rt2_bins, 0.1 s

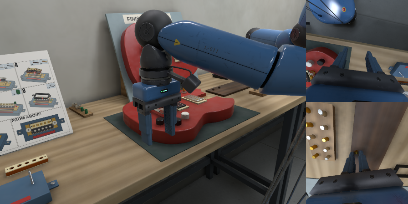R 429 -494 30, 0 0 -100, 99 16 0, 16. L 319 309 101, 0 0 -100, 17 99 0, 55. Base. Camera 13 624 340, 67 -66 -35, -71 -70 -5

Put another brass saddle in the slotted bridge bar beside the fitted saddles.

0 128 128 127 128 128 128 213 128 128 128 128 128 128 105 128 128 128
